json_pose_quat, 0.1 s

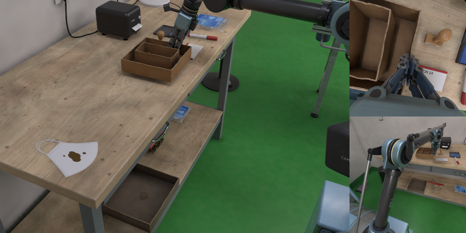R 461 883 710, -1 33 -94, 100 4 0, 2. Camera -763 350 1345, 74 31 -59, 41 -91 3
{"arm": {"position": [0.461, 0.883, 0.710], "rotation": [0.121, -0.682, -0.712, -0.116], "gripper": 0.002}}

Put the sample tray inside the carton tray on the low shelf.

{"arm": {"position": [0.460, 0.883, 0.724], "rotation": [0.125, -0.682, -0.711, -0.114], "gripper": 0.000}}
